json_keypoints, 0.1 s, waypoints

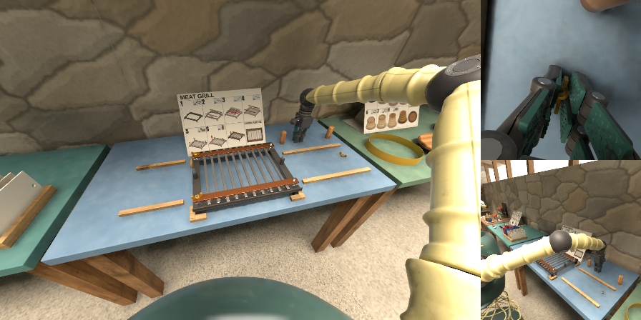R 908 -329 20, 0 0 -100, 98 21 0, 11. Base. Head 0 41. Camera 135 -1 522, 76 0 -65, 0 -100 0
{"arm": {"points": [907.9, -329.3, 140.3, 892.8, -332.4, 20.3, 923.0, -325.9, 20.3]}, "base": [0.0, 0.0, 0.000], "head": [-0.001, 0.708]}

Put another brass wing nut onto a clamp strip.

{"arm": {"points": [907.7, -329.1, 180.3, 898.1, -331.3, 60.3, 917.7, -327.1, 60.3]}, "head": [-0.004, 0.708]}
